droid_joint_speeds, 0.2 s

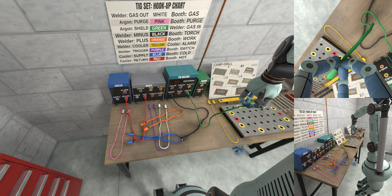R joints 43 -1 106 1 60 -54, 307 -298 316, 8 -17 -98, 98 20 4, 0, tips 0 -13 147, 3 3 146, -6 4 142. Torso joints 283. Base. Head -8 46. Camera 52 199 685, 69 -10 -72, -14 -99 0

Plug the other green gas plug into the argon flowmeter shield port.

[0.20, 0.02, -0.24, 0.30, 0.15, -1.58, 0.82, 0.000, 0.000, 0.000, 0.000, 0.000, 0.000, 0.000, 0.000, 0.000, 0.000, 0.000, 0.000, 0.00, 0.00, 0.00]
